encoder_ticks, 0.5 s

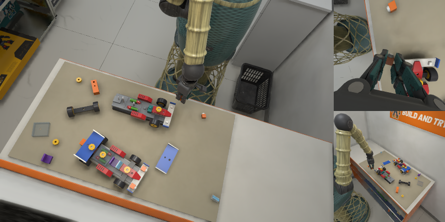R joints 162 -7 22 135 -2 -25 136, 480 -52 119, 0 0 -100, 93 -37 0, 19. Torso joints 603. Base. Camera 1020 -96 1083, -42 -1 -91, -26 96 11
3887,1973,2295,3588,2026,1760,3597,19,603,0,0,2048

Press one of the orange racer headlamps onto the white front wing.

3861,2017,2269,3521,1948,1701,3520,0,604,0,0,2048
